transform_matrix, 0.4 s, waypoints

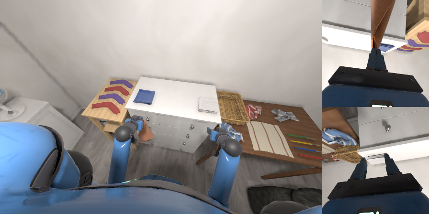R 468 -251 489, 70 0 -71, 0 100 0, 52. L 445 222 515, 77 1 -64, -1 100 0, 3. Base. Head 11 52. Camera 105 15 1114, 61 12 -78, 20 -98 0
right matrix: -0.710 0.005 0.704 0.468 0.003 1.000 -0.004 -0.251 -0.704 -0.001 -0.710 0.489; gripper: 0.052
left matrix: -0.643 -0.013 0.766 0.445 -0.010 1.000 0.009 0.222 -0.766 -0.002 -0.643 0.515; gripper: 0.003
base: 0.000 0.000 0.000
head: 0.200 0.900

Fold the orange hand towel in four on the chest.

right matrix: -0.711 0.005 0.703 0.467 0.003 1.000 -0.004 -0.250 -0.703 -0.001 -0.711 0.490
left matrix: -0.642 -0.014 0.766 0.444 -0.010 1.000 0.010 0.222 -0.767 -0.002 -0.642 0.516; gripper: 0.000
